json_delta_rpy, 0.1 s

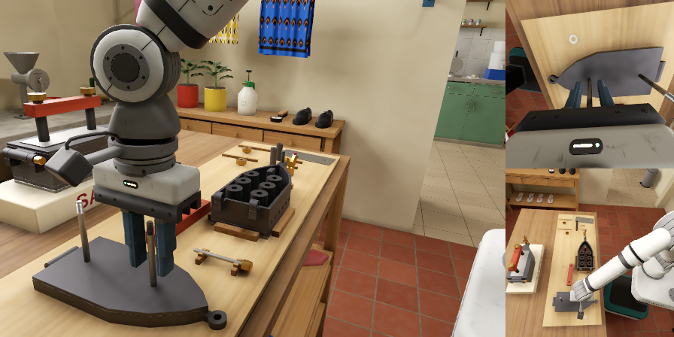R 475 327 891, 0 0 -100, 96 27 0, 29. Camera 175 529 1139, 57 -75 -34, -78 -62 5

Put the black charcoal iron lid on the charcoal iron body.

{"arm": {"grip": 0.00}}
